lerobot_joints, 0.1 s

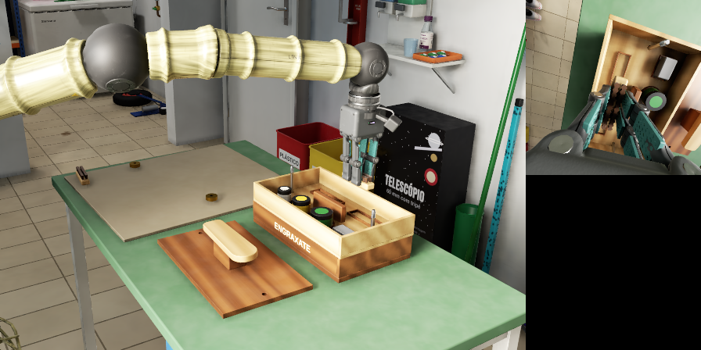R joints 114 33 39 43 -49 -83 -99, 968 -522 157, -1 1 -100, -99 -13 1, 21. Torso joints 526. Camera 291 -1533 633, 38 85 -37, 91 -41 0
{"j1.pos": 114.2, "j2.pos": 32.6, "j3.pos": 39.3, "j4.pos": 43.4, "j5.pos": -48.8, "j6.pos": -82.7, "j7.pos": -98.8, "grip.pos": 19, "t1.pos": 525.5}

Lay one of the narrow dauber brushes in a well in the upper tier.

{"j1.pos": 112.1, "j2.pos": 32.4, "j3.pos": 39.0, "j4.pos": 38.7, "j5.pos": -48.3, "j6.pos": -83.9, "j7.pos": -102.7, "grip.pos": 10, "t1.pos": 525.6}
